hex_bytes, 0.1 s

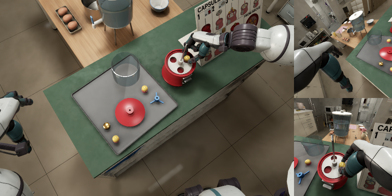R 213 839 522, -38 89 -24, -53 -1 85, 10, tips 22 37 153, 23 77 154, 9 56 79. L -335 636 156, 0 100 0, 21 0 -98, 119, tips 21 14 152, 30 -130 154, 6 -130 154. Camera 962, 3 93 36, 100 -3 0

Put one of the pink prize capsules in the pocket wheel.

7FC800809800800800FFF800800800800800800800800800800800800800800800000800800800800800800800800800
